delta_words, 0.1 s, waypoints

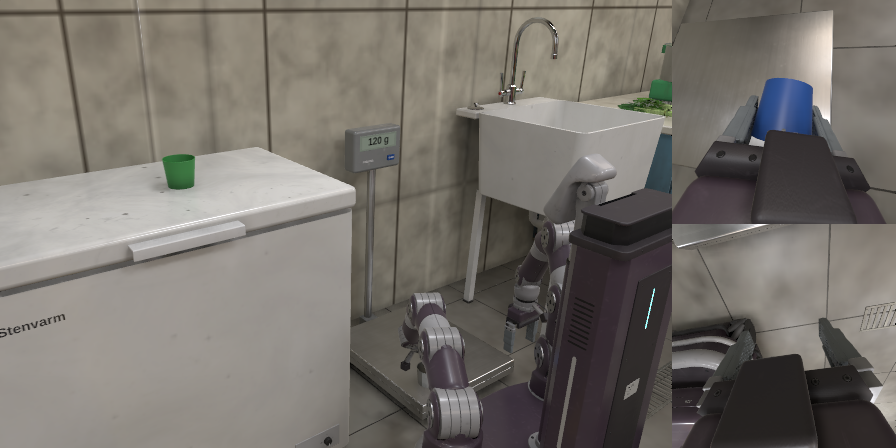R 564 976 1514, 0 100 -1, 82 1 58, 94. L 336 1099 1641, 49 66 57, 54 29 -79, 70. Camera 1284, 0 36 93, 100 0 0

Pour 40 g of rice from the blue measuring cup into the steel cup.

R away 1 tipaway 0 L left 3 up 3 tipaway 3 tipright 5 close 9
